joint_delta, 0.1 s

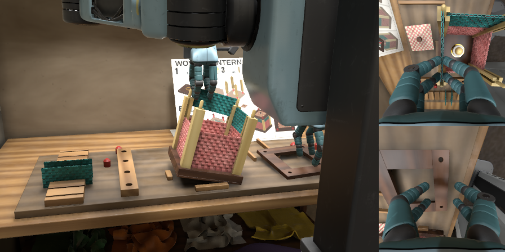R joints 103 34 -129 123 -101 58 79, 350 -113 69, 2 0 -100, -98 -19 -2, 46, tips 19 -31 131, 19 31 131, -19 31 131, -19 -31 131. L joints 96 46 -94 109 94 -89 66, 449 158 216, 1 0 -100, -100 -6 -1, 0, tips 18 7 130, 19 -7 130, -19 -7 131, -19 8 130. Torso joints 732. Base. Camera -502 333 414, 95 -14 -28, -15 -99 0

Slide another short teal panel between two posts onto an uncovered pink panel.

R500501500500500500499500t500499500i500500500m500500500r500500500 L473500481509459530510500t500487494i500519490m500521488r500479489
